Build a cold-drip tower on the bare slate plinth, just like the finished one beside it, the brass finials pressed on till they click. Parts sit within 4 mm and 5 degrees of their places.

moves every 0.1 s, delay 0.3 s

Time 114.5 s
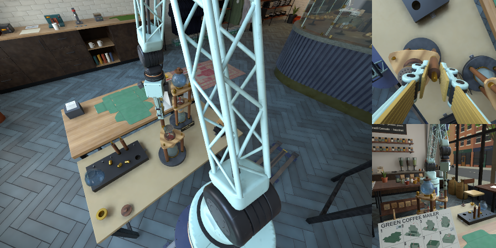C549 R463644394500600500501500600022e495460339

R500501500
R500502501501500501500
R500504501
R500504500
R500505500
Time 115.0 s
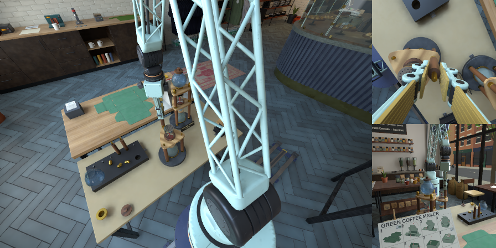C549 R463645394500600500501500600022e494460339

R500505499
R500505500
R500505500
R500504500
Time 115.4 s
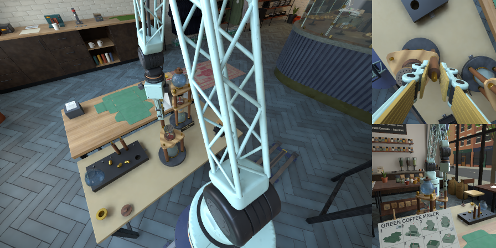C549 R463647394499600501501499600022e494461341

R500504500
R500504500
R500505500
R500505500
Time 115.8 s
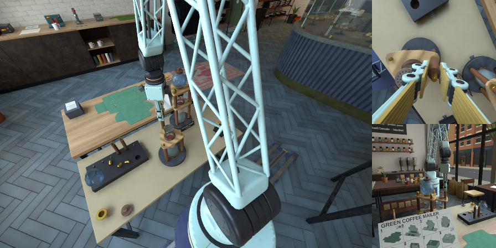C549 R463649394499600501501499600022e493462342

R500505500
hold
R500500500
hold
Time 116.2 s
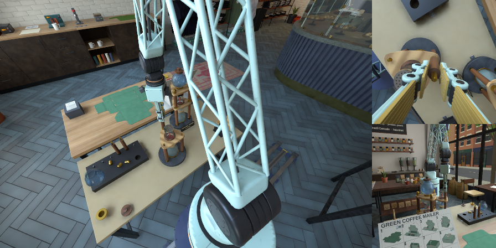C549 R463651394499600501501499600022e492463343

hold
hold
hold
hold
R500500501500500500515
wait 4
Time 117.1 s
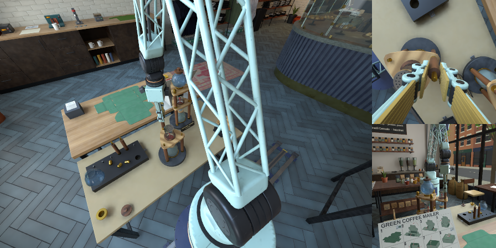C549 R463651394499600501501499600022e492463343

hold
R500498499
R500490500
R500480500
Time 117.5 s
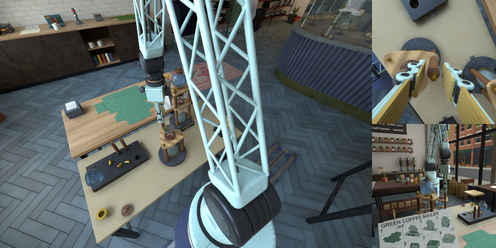C549 R463651394499600501501499600038e492463343

R500472500
R499468500
R498468499
R496472497499499499500
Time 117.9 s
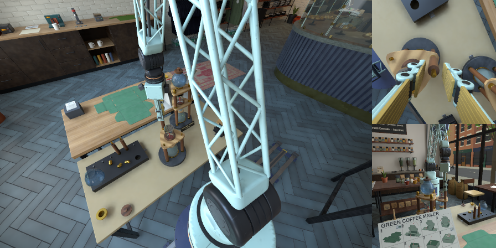C549 R463644394499600501501499600038e495459338

R487483493499498499500
R476497488499497500503
R465510483499494500503
R458519479499492500500
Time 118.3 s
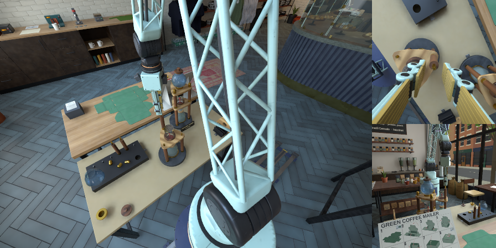C549 R461632392499600501500499600038e498455329

R454525479499491500500
R454528480499490501500
R454529483499490501500
R453529487500491502503
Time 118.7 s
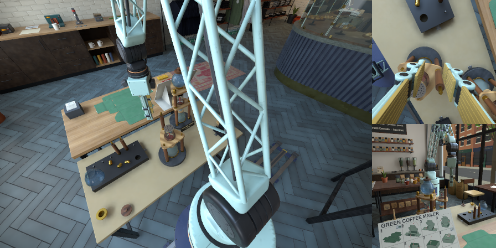C549 R444639384501600501490499599041e486458330

R451529491500494502500
R451529496499496502500
R450529501
R451529504
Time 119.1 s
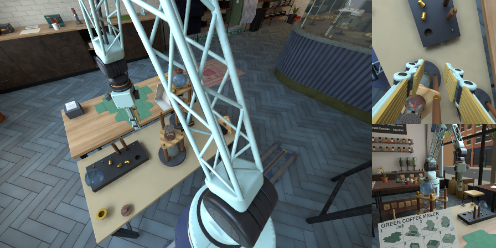C549 R425651379502600501477500597044e469467333

R452530506
R453532508
R458534508
R467533506
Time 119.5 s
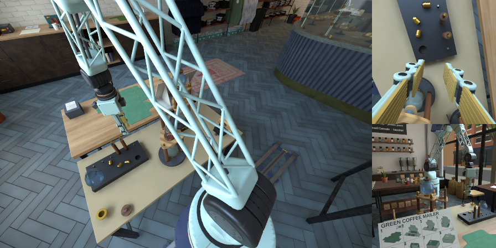C549 R404663380502600499476501597044e452480339

R479528504
R489520502
R497510501
hold
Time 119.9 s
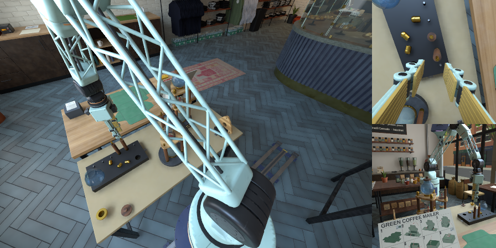C549 R390676382502600499476502597044e439493343

hold
hold
R500507501
R500515502
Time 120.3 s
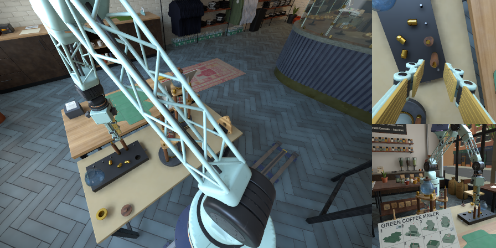C549 R389679382500600500476501597044e438494344

R500524502
R500529500
R500532499
R500531500
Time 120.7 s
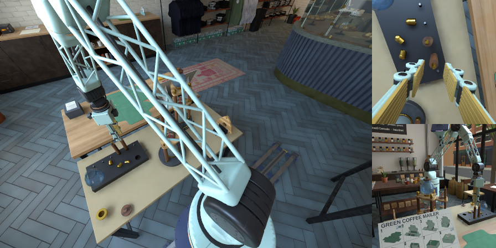C549 R389684383500600499476501597044e436498346

R500524500
R500516500
R500508500
hold
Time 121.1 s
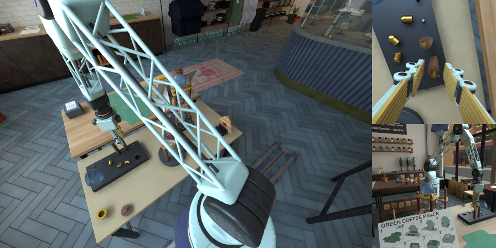C549 R389697383501600499476501597044e430507351

hold
R500500500500500500460
R500500500500500500460
R500500500500500500460
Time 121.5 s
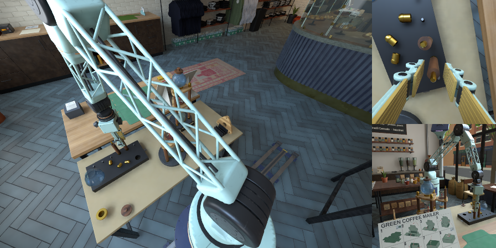C549 R389699383500600500476500597044e430508351

R500500500500500500460
R500500500500500500469
hold
R500499500
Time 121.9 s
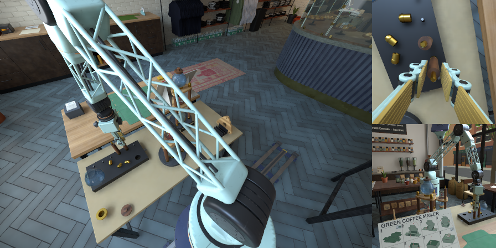C549 R389699383500600499476500597023e430508351

R500492500
R500484500
R501477500
R504473500
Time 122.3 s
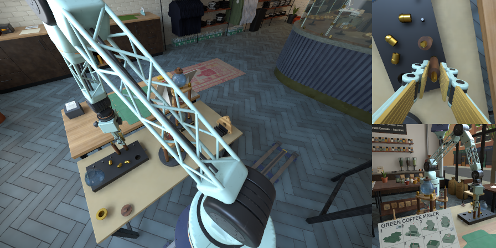C549 R389698383500600500476500597023e430507351

R514468500
R524463500
R533462499
R538462499
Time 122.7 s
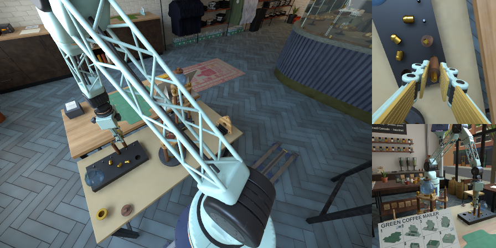C549 R392687383500600500476500597023e436498347

R542463500
R543464500
R543466499
R544467499
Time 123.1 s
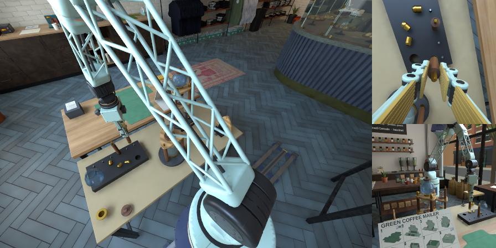C549 R407671383498600500476499597023e451483343

R545467499
R545467499
R544467499
R544467500
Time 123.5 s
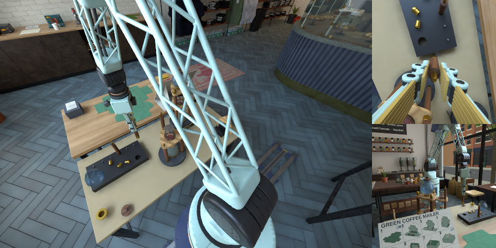C549 R425656382498600500476499597023e468470338

R545467500
R544466499
R544467499
R544467499
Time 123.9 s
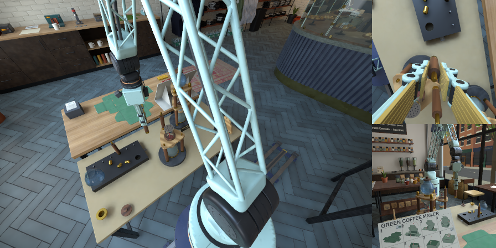C549 R444642382498600500476499597023e486459331

R545468500
R546468500
R548472500
R549479499
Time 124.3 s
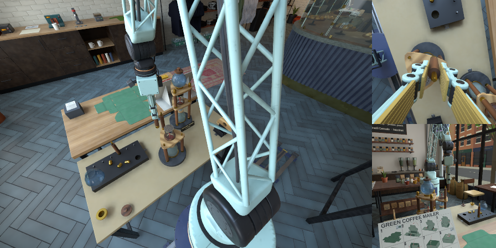C549 R462628381498600500476499597023e502450320

R546492499
R540507500
R532526501
R524540500
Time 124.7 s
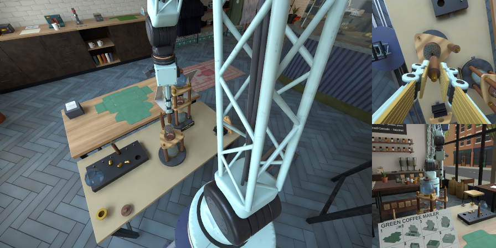C549 R482620381497600500476500597023e515445312

R514546500
R507544500
R502534500
R501523500
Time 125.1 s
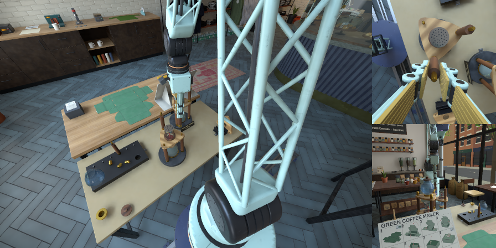C549 R493634381499600499476501597023e515449323

R500510500
R500504500
hold
hold
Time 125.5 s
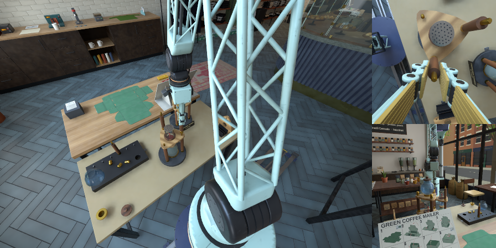C549 R493645381500600499476501597023e511454333

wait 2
R501502500501500501500
R501504500
R500504500
R500504500
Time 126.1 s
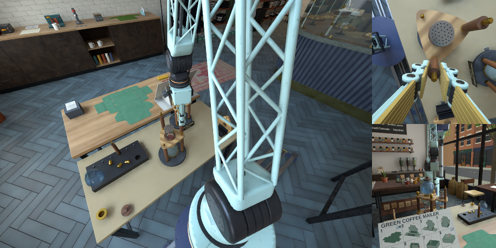C549 R493645381500600500476500597023e511454334

R500504500
R500505500
R500505500
R500505500
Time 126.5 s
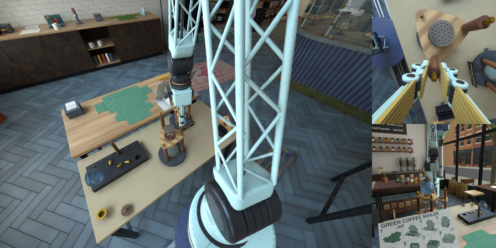C549 R494647381499600500476499597023e511455335

R500505500
R500505500
R500505501
R500504501
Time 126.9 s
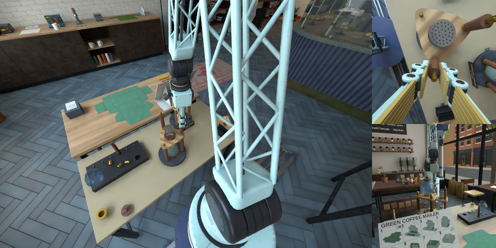C549 R494649381499600500476500597023e510456338

R500504500
hold
R500500500
hold
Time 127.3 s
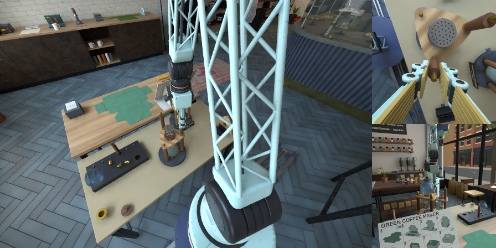C549 R494651381499600500476500597023e509457339

hold
hold
hold
hold
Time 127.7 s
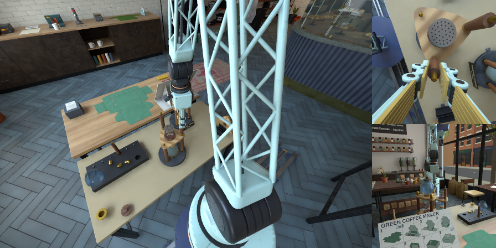C549 R494651381499600500476500597023e509457339

R500500500500500500515
hold
hold
hold
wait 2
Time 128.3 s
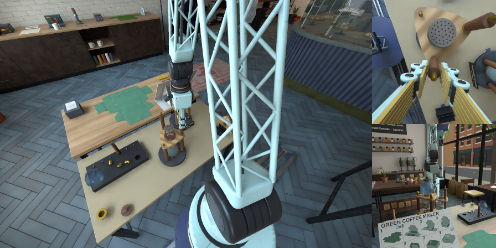C549 R494651381499600500476500597038e509457339

R500495500
R500486500
R500477500
R500470500
R499468500
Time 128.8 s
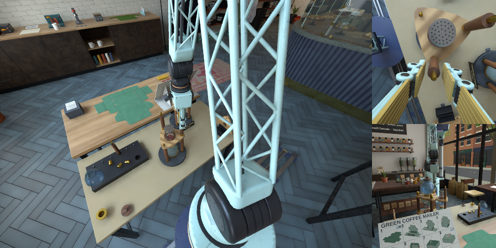C549 R494648381499600500476499597038e510455336

R498470499
R491478499499499499500
R479487500
R464497498499498500500
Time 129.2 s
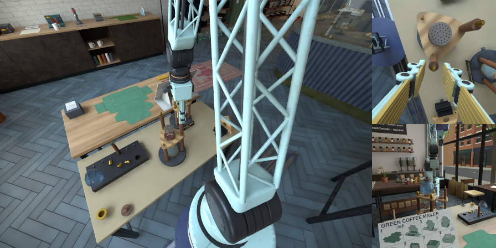C549 R493636381499600501476499597038e514449324

R452505497499498500500
R446511497500497501503
R445514497500497501500
R445516496500497502504
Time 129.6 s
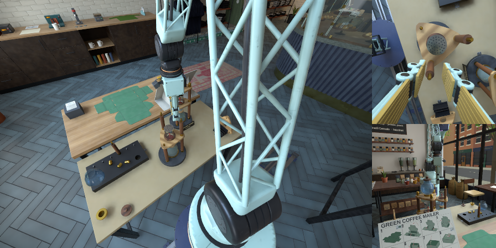C549 R480633380501600500474500596038e508450322

R445517496499496502500
R445518496499496503500
R445518496500496503500
R445519496500496503500
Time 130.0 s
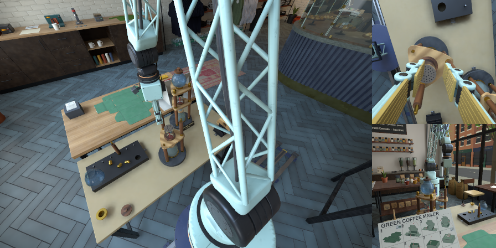C549 R457639379502600500469500595042e493455327

R445519496500496503500
R445519497500496503503
R445518496500496503503
R445519497499496503503
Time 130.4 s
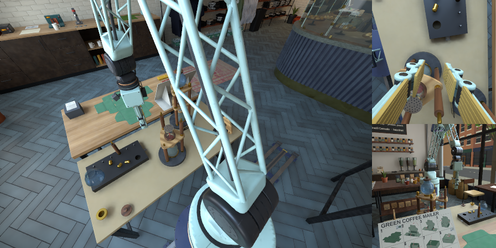C549 R434647377502600500464500593042e476463330

R446519496499496503500
R446520496500496502500
R446522496501496502500
R447525497500496503500
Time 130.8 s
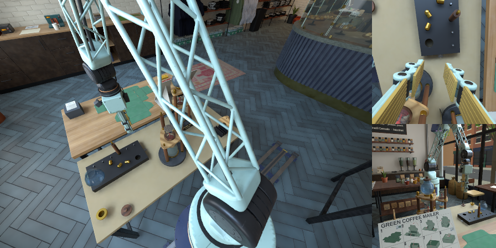C549 R411654376502600499459501591045e460472333

R449528497500497503500
R455531498500497503500
R462535498
R474534498501498503500
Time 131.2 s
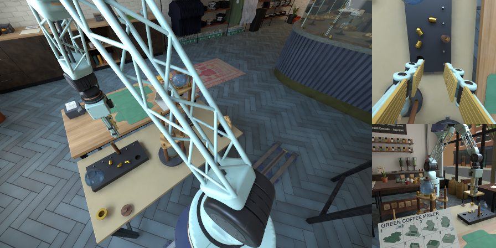C549 R389664374502600499454501589045e443484334

R486528499
R495517500
R499507501
hold
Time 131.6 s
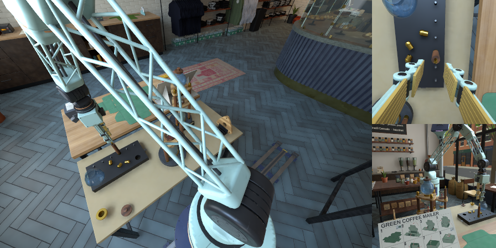C549 R378677374502600500452501587045e432495337

hold
hold
R500507500
R500515501
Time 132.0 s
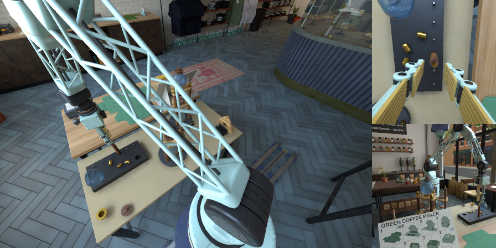C549 R377679374500600500452500587045e431496337

R500525501
R500530501
R500531500
R500530500
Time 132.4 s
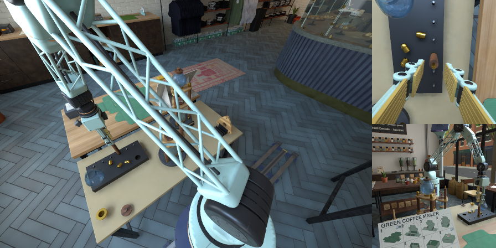C549 R377685374500600500451500587045e429500339

R501524500
R500517500
R500508500
hold
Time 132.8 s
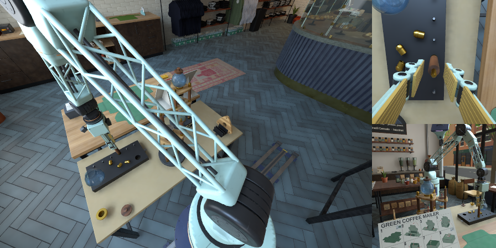C549 R378697374500600500451500587045e424508343

hold
R500500500500500500460
R500500500500500500460
R500500500500500500460
